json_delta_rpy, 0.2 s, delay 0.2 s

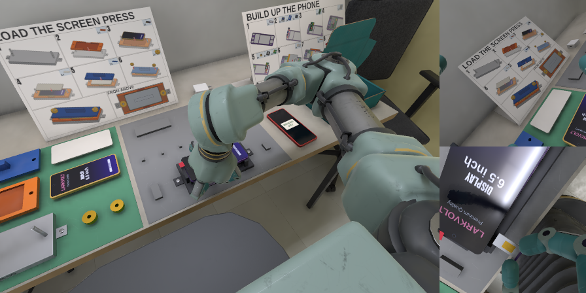R 344 -138 849, 18 1 -98, -98 -4 -18, 70, tips 0 -95 136, 16 7 132, -16 6 132. L 503 277 1045, 75 -66 -6, -66 -75 -1, 142, tips 0 82 147, 71 -41 147, -71 -41 147. Base. Head -27 49. Camera 94 -34 1288, 58 -30 -76, -45 -89 0

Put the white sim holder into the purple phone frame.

{"right": {"position": {"x": 0.4, "y": -0.1, "z": -0.9}, "grip": 0.39}}
